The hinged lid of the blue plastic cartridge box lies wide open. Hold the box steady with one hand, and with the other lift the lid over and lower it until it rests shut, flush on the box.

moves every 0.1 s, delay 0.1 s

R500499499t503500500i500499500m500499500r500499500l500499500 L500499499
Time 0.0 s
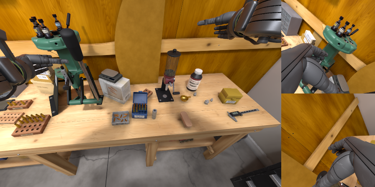C543 R557520358449528581586515549081t513490603i518589604m503590605r489590602l476588586e610504256 L430542335548533581587488453081t513510603i518411604m503411605r489410602l476412586e374535240

Rt520512500i500498500m500487500r500491501l500490505
Rt520520501i500487503m500483501r499483503l498487506
Rt515534500i501483503m499486502r498483502l496485506
Rt508538495i501483502m499484498r498483500l497484504
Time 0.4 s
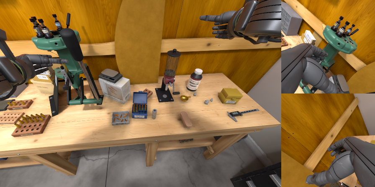C543 R557520358449529581586515549070t528499604i518585605m503579606r489582603l476580590e609504256 L430542335548533581587488453081t513510603i518411604m503411605r489410602l476412586e374535240

R501500498t503540488i500483500m500484497r499483499l499484503
Rt500538482i499483499m501484497r501483498l501484501
Rt497533477i499486498m501487498r502484496l503485500
Rt496524478m500488498r502484495l503488499
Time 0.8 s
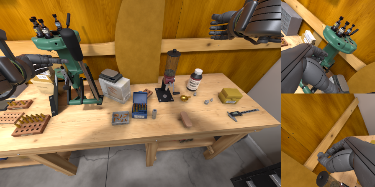C543 R557520358449529581586515549000t534551592i518559607m503558604r488557603l473558594e610504256 L430542335548533581587488453081t513510603i518411604m503411605r489410602l476412586e374535240

Rt497514484i500496499m500488497r502485494l503491498
R500499499m500488497r502487494l502495498
Rm501489496l502496498
Rt499502498l502496498
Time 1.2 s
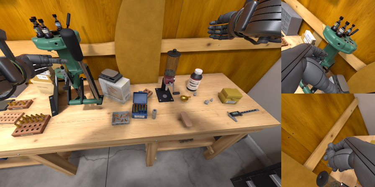C543 R557520358449529581586515549000t531568575i518554606m503543600r491539596l477547592e610504256 L430542335548533581587488453081t513510603i518411604m503411605r489410602l476412586e374535240

Rt500501498l502496498
Rt506502496l501497498
Rt508502494l502498498
Rt508503493l503499498
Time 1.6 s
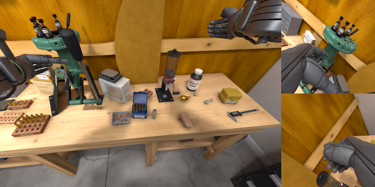C543 R557520358449529581586515549000t535570572i518553605m504538598r491537595l479543590e610504256 L430542335548533581587488453081t513510603i518411604m503411605r489410602l476412586e374535240

R501499498t506503493l503498498
R501499497t506504492l504498497
Rt505504492l504498497
Rt503503493
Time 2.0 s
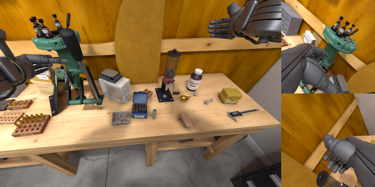C543 R557520358449529581586515549000t543573565i518553605m504538598r491537595l478541588e610504256 L430542335548533581587488453081t513510603i518411604m503411605r489410602l476412586e374535240

hold
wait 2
Lt500503499i500496498m500498499
Lt500510495i500489494m500492496r500495498l500498499
Lt499516491i500483490m500488493r500490494l499492495
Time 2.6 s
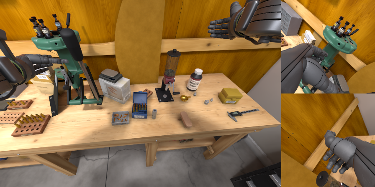C543 R558520358449529581586515549000t546576558i518553605m504538598r491537595l478541587e610504256 L430542335548533581587488453081t513511603i518411604m503410605r489410602l476412586e374535240

Lt499517488i500481487m500482488r500482488l499489491
Lt498512490i500486489m500487490r500487490l498485486
Li500492492m500491493
Li500497495m500496496r500495495
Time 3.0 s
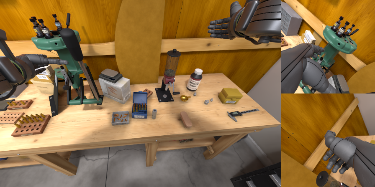C543 R558520358449529581586515549000t546576558i518553605m504538598r491537595l478541587e610504256 L430542335548533581587488453081t512529592i518393594m503393594r489394592l476403578e374535240

Lt500501499r500496497l499497496
Lt502500499m500499499
Le499504502
hold
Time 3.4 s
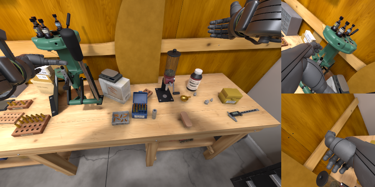C543 R558520358449529581586515549000t546576558i518553605m504538598r491537595l478541587e610504256 L430542335548533581587488453081t511531589i518390590m503389591r489389588l474396571e374535240

R500500499500500501500 Lt500498503i500503503m500503503r500503502l501502502e499508504
R501501498499500504500 L499500498499499499500t500497503i500502501m500501501r500504504
R502503498498500509500 L498501497497499498500t500489508i500506504m500504502
R504506497497500513500 L498502496495498496500t500497502i500501501m500501501r500502502
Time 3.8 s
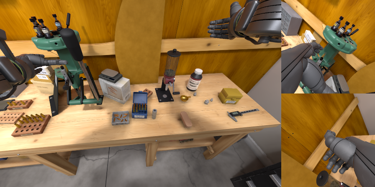C543 R557520358448528581586517549000t546576558i518553605m504538598r491537595l478541587e610504256 L430541335548533581588488453081t512529591i518392591m503391592r489391590l475399574e374537241

R505508496496499518500 L497502495494497495500t500492505i500506504m500504502
R506511495494499524500 L496504493491496492500t500504497i500500501m500501501
R506514494493499529500 L494505491489495490500t500498501i500503502m500502501
R507516494491500533500 L494508489486494487500t501488506i500508504m500505502
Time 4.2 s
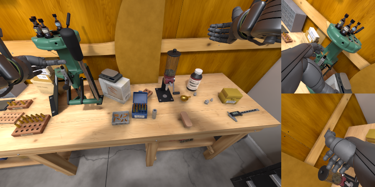C543 R558522357443522579581534548000t546576558i518553605m504538598r491537595l478541587e613508255 L429542334547536580588480457081t512523595i517396594m503394594r489393592l476400575e374537241

R506517493491500535500 L494509487485493485500t500501500i500501500m500500501
R505517492490500535500 L496511486484492483500t500506497i500496498
R505517492490500535500 L497512485484492481500i500494497
R504517491490500535500 L499513484485493481500t500505497e499501494
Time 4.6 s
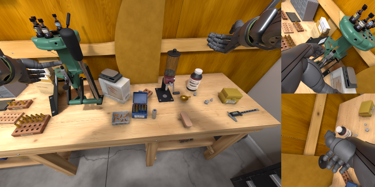C543 R560527355438507578561566543000t546576558i518553605m504538598r491537595l478541587e619517254 L427546330548541578586460468081t513522596i517398595m503395595r489393592l476399575e373538240

R504517491490500535500 L500514484486493480500e500501493
R503516491490501535500 L502515485486493480500e499501493
R502516491489501536500 L503516486487492479500e499503493
R501516491489501536500 L505518488487492479500e499504495
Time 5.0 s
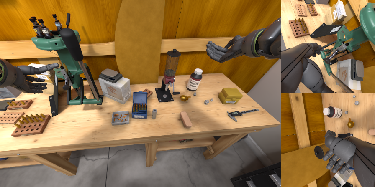C543 R561533353438492578530589533000t546576558i518553605m504538598r491537595l478541587e624527252 L427551326551542575576437483081t513527593i517395594m503394595r489393592l476399575e373539238

R501517491489501535500 L506519489488492479500e499507496
R500516492490501535500 L508520491488492479500e499507498
R500516492490501535500 L509521492488492479500e499508499
R499516492490501535500 L511522493488492479500e499506499
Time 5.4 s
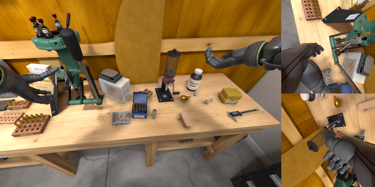C543 R562537350444480581497597522000t546576558i518553605m504538598r491537595l478541587e628537249 L428556323554540574562421497081t513527593i517395594m503394595r489393592l476399575e372541236

R499516493489501535500 L512523494489492479500e500502497
R499517493489502535500 L514525495489492479500e500500497
R498517494489502535500 L515526497489492478500
R497517494489502535500 L517528498489491478500
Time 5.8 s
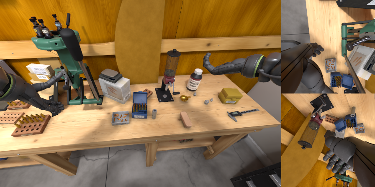C543 R562543348458469585455589510000t546576558i518553605m504538598r491537595l478541587e630546247 L433564321556535575537408515081t513527593i517395594m503394595r489393592l476399575e372543236

R496517495489502535500 L519529499489491478500e500547517
R495518497489502535500 L522530501489491479500e502560523
R494518497489502533500 L524530502489491480500
R495514498491502527500 L521524502491493484500
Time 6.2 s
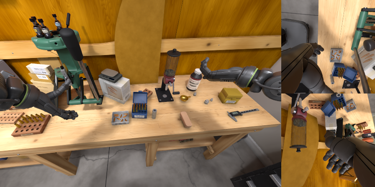C543 R562548347471467590427569502000t546576558i518553605m504538598r491537595l478541587e630553245 L438572321557531576515405527081t513527593i517395594m503394595r489393592l476399575e372554240

R497511498493502519500 L517518500494495489500
R500507498495502514500e500503499 L512512499496497492500e505517506
R499506499496502511500 L510510499497497493500
R498506499496501510500 L509508501497497493500
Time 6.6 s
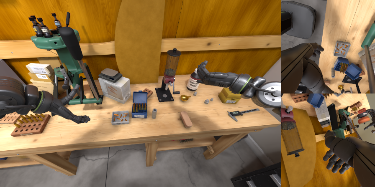C543 R561552347483470594410543498000t546576558i518553605m504538598r491537595l478541587e630553245 L445579322556528578495407537081t513527593i517395594m503394595r489393592l476399575e373566244

R497509499495501510500 L509510500497497494500
R495509500494501514500 L513512501495496492500
R493513501491502521500 L522518503493494487500e508509503
R490519502488504528500 L531525504492492482500e512512502
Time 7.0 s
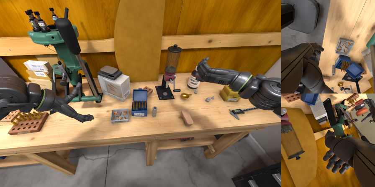C543 R560550347487473595406534497000t546576558i518553605m504538598r491537595l478541587e630553246 L448577323555526579487409539081t513527593i517395594m503394595r489393592l476399575e375571248

R486522502487504532500e494447526 L536528504491491480500e517524503
R481526501487503536500 L539530504490490479500e525536503
R476528501485502536500e485442547 L540529504490489479500e528542504
R476531504482504534500e480456552 L540528505490488479500
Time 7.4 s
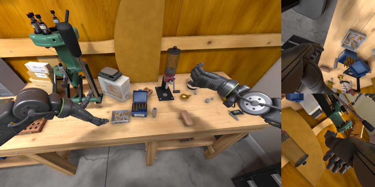C543 R558558349499485599400507501000t546576558i518553605m504538598r491537595l478541587e628545252 L457587324553523581467417545081t513527593i517395594m503394595r489393592l476399575e379580251

R475531507480505532500e479481550 L540526505490487480500
R473530509478506530500e477492549 L539523505491487480500
R470530510477506528500 L538521506491486481500
R467529512476506527500 L536520506490485481500
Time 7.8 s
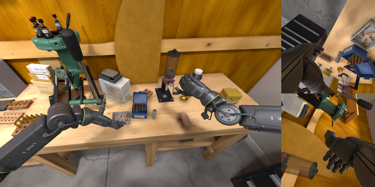C543 R549573351506510599406466509000t546576558i518553605m504538598r491537595l478541587e622538268 L472600327546520586440435547081t513527593i517395594m503394595r489393592l476399575e389598253

R464528513475507526500 L533519506490484482500
R463526514474508525500 L530519506490484483500
R463525514474509523500 L527520506489483484500
R465522515473509522500 L525520506488483485500
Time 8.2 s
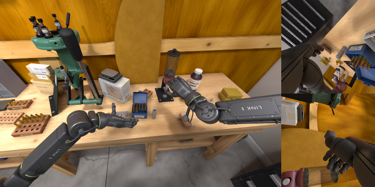C543 R538584356506539592421446528000t546576558i518553605m504538598r491537595l478541587e612537283 L483606330535521591421454541081t513527593i517395594m503394595r489393592l476399575e401611252

R467520515473510521500 L523520506488482485500
R470517515472512521500 L521521504488482487500
R474516514472513520500 L518522503487482488500
R478514513473515519500 L515521502487483490500
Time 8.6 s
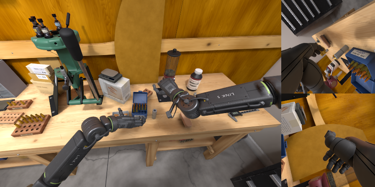C543 R527592360503566575440441554000t546576558i518553605m504538598r491537595l478541587e600535294 L490613332521529593408474529081t513527593i517395594m503394595r489393592l476399575e416621248

R481512511473516518500 L512520501488485491500
R485510509475516517500 L509518500489488493500
R488509506478514514500 L506514499492491495500
R491507504482511511500 L504510499494493497500
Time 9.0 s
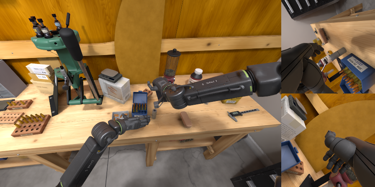C543 R520597364498586551463452579000t546576558i518553605m504538598r491537595l478541587e591532300 L494620333509540591402487515081t513527593i517395594m503394595r489393592l476399575e429627243

R494505502486509508500 L504508498495494498500e513501495
R496503500490506506500e497500501 L503507498496496498500e510501497
Re499500500 Le506499498
R499501499498502501500
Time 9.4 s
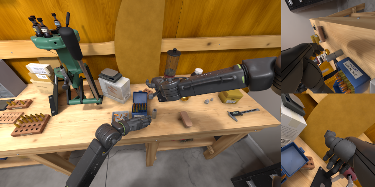C543 R518599364493593535477465591000t546576558i518553605m504538598r491537595l478541587e588531301 L495623333504546589401491509081t513527593i517395594m503394595r489393592l476399575e434628241

Le501496500
Le500496500
Le500493499
Le500492498
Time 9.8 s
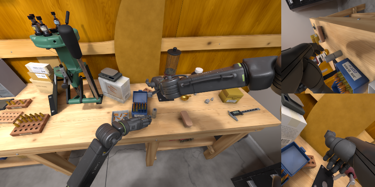C543 R517598364492594533479466592000t546576558i518553605m504538598r491537595l478541587e588531301 L495623333503547588401492508081t513527593i517395594m503394595r489393592l476399575e434628241

Le500491498
Le500492498
Le500492498
Le500492498
R499499500 Le500492498
Le500492498
Le500492497
L500499499e500492497
Le500492497
Le500492497
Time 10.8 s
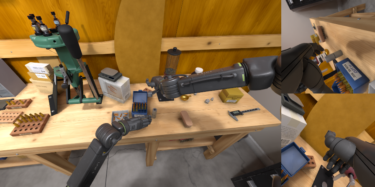C543 R517598365492594533479466592000t546576558i518553605m504538598r491537595l478541587e588531301 L495623333504547588401492508081t513527593i517395594m503394595r489393592l476399575e434628241

Le500492497
Le500492497
Le500492497
Le500492497
Le500492497
Le500492497
Lt500498502i500502502m500503502r500503502l500501501
L500501501t500497502i500502501m500501501
L501504504t500499500i500502501m500502501r500502501
R500499499 L501509511500499500500t500497501i500503501r500501501
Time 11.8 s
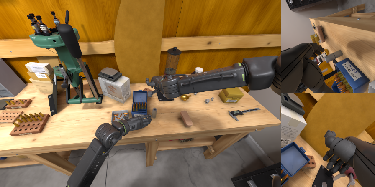C543 R517598365492594533479466592000t546576558i518553605m504538598r491537595l478540587e588531301 L495622333503547588401492508081t513525595i517397595m503395596r489396593l476401577e434628241

L502514517t500493504i500505503m500503501
L502518522499499500500t500487507i500507504m500504502
L502519525t500488506i500507503m500504501
L502518524t500505497i500496498m500499500e502496517
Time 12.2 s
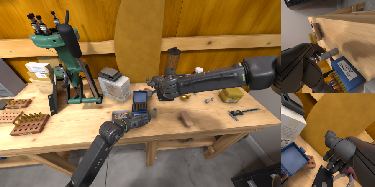C543 R517598365493594533479466592000t546576558i518553605m504538598r491537595l478540587e588531301 L496627339503547588401492507081t513517599i517402598m503399597r489396594l476401577e435628244

L501515523e497494519
L501513520t500510495e495493518
L500510518e492493519
L500508514e493494516
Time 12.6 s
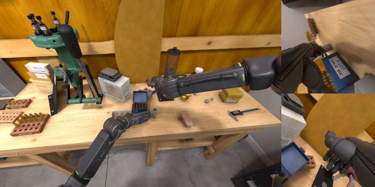C543 R517598365492594533479466592000t546576558i518553605m504538598r491537595l478540587e588531301 L496633347502547588401492507081t513523596i517398596m503397597r489396594l476401577e435627250

L500505511e496495512
L500503506e498497507
Le500498504
hold
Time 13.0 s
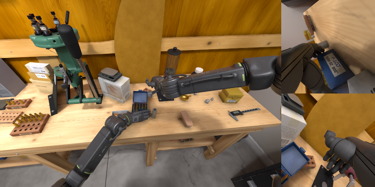C543 R517598365492594533479466592000t546576558i518553605m504538598r491537595l478540587e588531301 L496634350503547588401492507081t513524595i517397596m503397597r489396594l476401577e434626254

hold
Lt495500500i501503502m500503503
Lt493495503m500505503
Lt494490505i501507503m500508502
Lt495489505i500507503m500508502
Lt495489504i500507503m500507502
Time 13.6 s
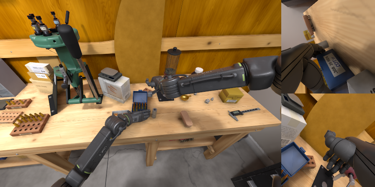C543 R517598365492594533479466592000t546576558i518553605m504538598r491537595l478540587e588531301 L497635351503548588401492507081t507520598i518401598m503402600r489396594l476401577e434626254

Lt495491503i501507503m500506502
Lt495492502i501508503m500507502
Lt494493500
Lt493493500
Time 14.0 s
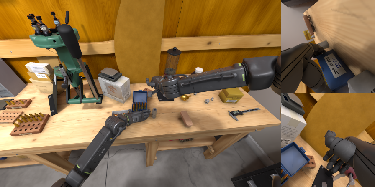C543 R517598365492594533479466592000t546576558i518553605m504538598r491537595l478540587e588531301 L497635351503547588401492507081t500514600i519405599m503406601r489396594l476401577e434626254

L499500500500499500500t495495500i500505502
Lt497497500
hold
hold
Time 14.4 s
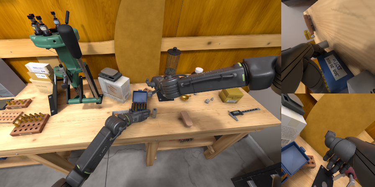C543 R517598365492594533479466592000t546576558i518553605m504538598r491537595l478540587e588531301 L496635351502548588400493507081t495512599i519407601m503409602r489396594l476401577e434626254

hold
Lt508503501i500504501
Lt509501502i500505501
Li501505502
L500500499t507498503m500503501
Lt506497503m500504501
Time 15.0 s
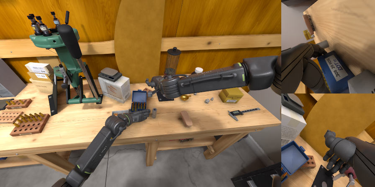C543 R517598365492594533479466592000t546576558i518553605m504538598r491537595l478540587e588531301 L496635351502548588401492507081t498514599i519409601m503410602r489396594l476401577e434626254

Lt505496503i500505501
Lt505494503m500505500
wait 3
R500499499
R505497500
R519493502501502497500
R540486505503504494500
